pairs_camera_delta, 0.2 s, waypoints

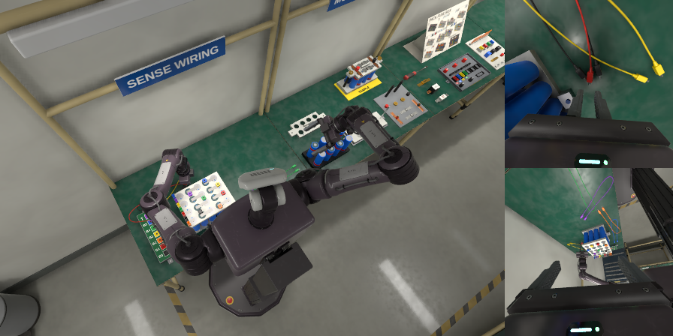R 253 -117 1302, -70 42 57, 21 89 -40, 110. L -340 65 1608, 0 41 91, -8 -91 41, 21. Base. Camera 1560, 7 -42 -91

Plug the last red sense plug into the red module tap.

R: position x=+0 y=+0 z=-1 rotation rx=+0.0 ry=+0.1 rz=+0.0 | L: position x=-1 y=+7 z=+18 rotation rx=+0.2 ry=+0.5 rz=+0.0 | base forward=+0 left=+0 turn_left=+0.0
